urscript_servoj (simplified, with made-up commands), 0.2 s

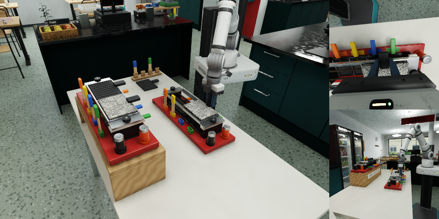R joints 37 29 125 1 27 38, 400 -254 133, 0 1 -100, 97 25 0, 28. Torso joints 611. Base. Camera 1233 -729 719, -80 22 -56, 27 96 0
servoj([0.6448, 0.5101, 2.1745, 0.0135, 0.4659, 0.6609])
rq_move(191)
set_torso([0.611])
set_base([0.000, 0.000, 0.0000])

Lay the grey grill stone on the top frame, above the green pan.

servoj([0.6441, 0.5068, 2.1806, 0.0024, 0.4532, 0.6695])
rq_move(255)
